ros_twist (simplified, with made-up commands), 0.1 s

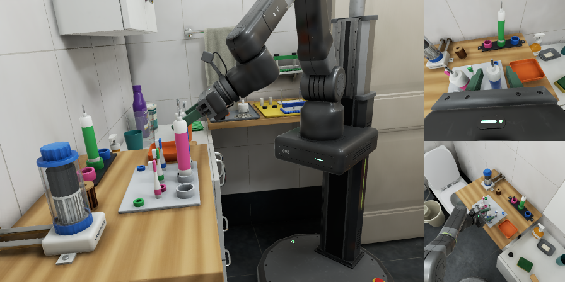R 624 -66 123, 61 -60 -51, -70 -71 0, 52. Camera 1050 515 313, -64 -70 -32, -72 69 -7

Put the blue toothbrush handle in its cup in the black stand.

twist: {linear: {x: 0.000, y: 0.000, z: 0.000}, angular: {x: 0.01, y: -0.07, z: -0.01}}
gripper: {position: 0.012}
